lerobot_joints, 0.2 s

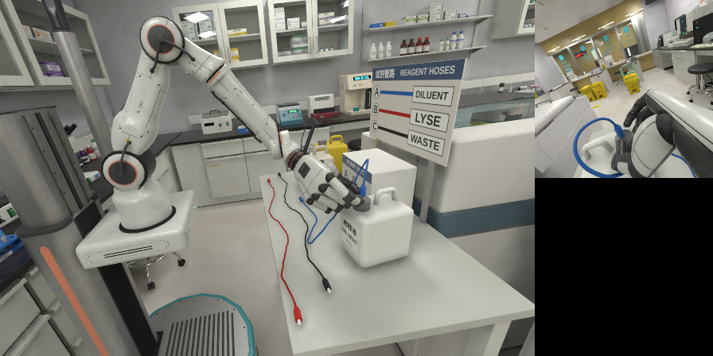R joints 1 25 120 101 -66 43, 673 -218 185, 76 -34 -56, -36 -93 7, 16, tips 24 40 155, 24 93 157, 9 62 105, -14 59 91, -31 55 84. Torso joints 519. Base. Camera 370 -725 495, 11 92 -38, 98 -17 -11
{"j1.pos": 0.6, "j2.pos": 24.5, "j3.pos": 119.8, "j4.pos": 101.5, "j5.pos": -65.7, "j6.pos": 43.4, "grip.pos": 12, "thumb_x.pos": 24.3, "thumb_y.pos": 40.1, "thumb_z.pos": 154.8, "index_x.pos": 24.4, "index_y.pos": 92.7, "index_z.pos": 156.8, "middle_x.pos": 8.5, "middle_y.pos": 61.7, "middle_z.pos": 105.2, "ring_x.pos": -14.1, "ring_y.pos": 58.5, "ring_z.pos": 90.8, "little_x.pos": -30.5, "little_y.pos": 55.5, "little_z.pos": 83.7, "t1.pos": 519.3, "forward.pos": 0.0, "left.pos": 0.0, "turn_left.pos": 0.0}

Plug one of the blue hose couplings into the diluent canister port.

{"j1.pos": 0.6, "j2.pos": 24.6, "j3.pos": 119.8, "j4.pos": 101.5, "j5.pos": -65.8, "j6.pos": 43.4, "grip.pos": 12, "thumb_x.pos": 23.6, "thumb_y.pos": 39.0, "thumb_z.pos": 155.2, "index_x.pos": 24.3, "index_y.pos": 91.9, "index_z.pos": 156.7, "middle_x.pos": 8.4, "middle_y.pos": 62.2, "middle_z.pos": 105.9, "ring_x.pos": -14.1, "ring_y.pos": 57.5, "ring_z.pos": 92.8, "little_x.pos": -30.3, "little_y.pos": 55.0, "little_z.pos": 84.8, "t1.pos": 519.2, "forward.pos": 0.1, "left.pos": -0.1, "turn_left.pos": 0.0}
